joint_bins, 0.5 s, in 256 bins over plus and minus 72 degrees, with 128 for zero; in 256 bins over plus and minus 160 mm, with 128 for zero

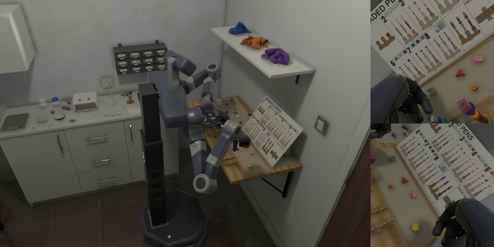R joints 91 63 -48 129 93 -101 -1, 320 -292 1066, 0 0 -100, 87 49 0, 13, tips 17 27 106, 18 66 108, 6 43 74, -10 40 66, -21 39 59. L joints 5 106 -93 121 70 -97 118, 342 -17 1016, 0 0 -100, -100 -4 0, 8, tips 18 -31 106, 18 -63 108, 7 -44 74, -10 -40 66, -22 -39 60. Torso joints 577. Base. Camera -297 -1358 2062, 23 79 -57, 96 -28 0

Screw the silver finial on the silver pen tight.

128 128 128 128 128 128 128 35 128 128 128 128 128 128 128 128 128 128 128 128 128 128 128 126 128 127 127 128 127 129 2 128 124 128 129 132 128 128 128 128 128 128 128 128 128 128 128 128 128 128
